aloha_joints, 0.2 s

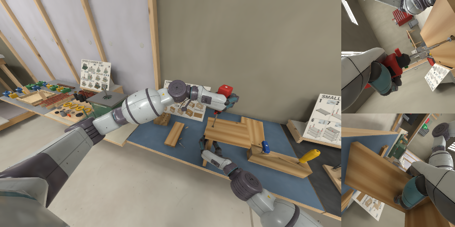R joints 44 45 -52 120 -29 -9 -19, 666 -19 930, 98 19 1, -19 98 -1, 11, tips 18 40 152, 27 71 154, 4 73 155. L joints 77 41 -51 111 -57 31 46, 713 -67 1190, 71 -70 -4, 70 71 -9, 0, tips 13 -55 142, 28 -39 132, 7 -43 97. Torso joints 474. Base. Head 22 38. Camera 199 32 1447, 73 29 -62, 37 -93 0
[1.346, 0.711, -0.894, 1.934, -0.999, 0.535, 0.795, 0.00, 0.013, -0.055, 0.142, 0.028, -0.039, 0.132, 0.007, -0.043, 0.097, 0.772, 0.790, -0.912, 2.088, -0.502, -0.158, -0.333, 0.10, 0.018, 0.040, 0.152, 0.027, 0.071, 0.154, 0.004, 0.073, 0.155, 0.474, 0.000, 0.000, 0.000, 0.378, 0.666]

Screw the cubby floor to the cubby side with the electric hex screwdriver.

[1.320, 0.701, -0.876, 1.923, -0.977, 0.559, 0.756, 0.00, 0.018, -0.076, 0.132, 0.027, -0.035, 0.128, 0.009, -0.039, 0.093, 0.774, 0.790, -0.912, 2.080, -0.498, -0.141, -0.328, 0.00, 0.031, 0.078, 0.137, 0.029, 0.043, 0.141, 0.006, 0.059, 0.147, 0.473, 0.000, 0.000, 0.000, 0.377, 0.666]
